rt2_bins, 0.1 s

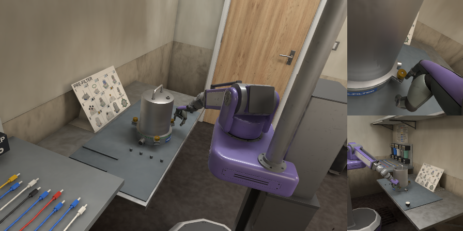R 361 -447 787, 13 17 -98, 80 -60 0, 27, tips 15 18 122, 14 82 123, 6 36 87, -9 32 78, -18 33 70. Base. Camera 193 845 1555, 13 -86 -49, -96 -23 14

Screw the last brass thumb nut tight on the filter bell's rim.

0 130 131 128 128 128 128 198 128 128 128 128 127 128 128 128 128 128 128 128 128 128 128 128 128 128
